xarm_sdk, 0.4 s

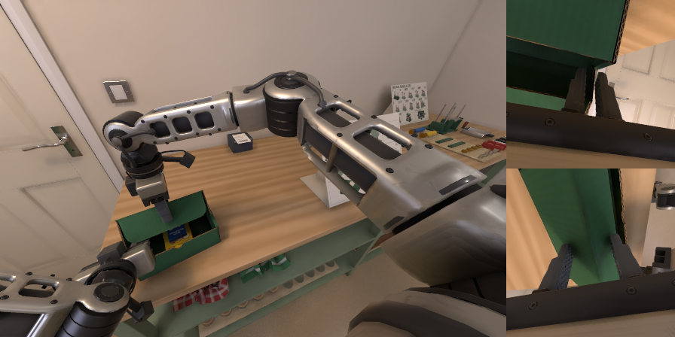R 475 15 153, -1 0 -100, -100 -2 1, 48. L 453 111 96, 86 2 -50, -3 100 -2, 14. Base. Head -29 35. Camera 116 -42 485, 71 -39 -58, -48 -88 0
right.set_servo_cartesian([475.1, 15.0, 153.4, 179.3, 0.1, -88.9])
right.set_gripper_position(373)
left.set_servo_cartesian([453.4, 110.6, 95.6, -177.6, 59.7, -176.1])
left.set_gripper_position(105)
base.move(0.0, 0.0, 0.0)
head.move(-28.7, 35.5)

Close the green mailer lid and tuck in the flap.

right.set_servo_cartesian([476.6, 14.0, 150.4, 179.4, 0.0, -89.0])
right.set_gripper_position(366)
left.set_servo_cartesian([426.7, 113.1, 107.0, -177.5, 58.8, -175.5])
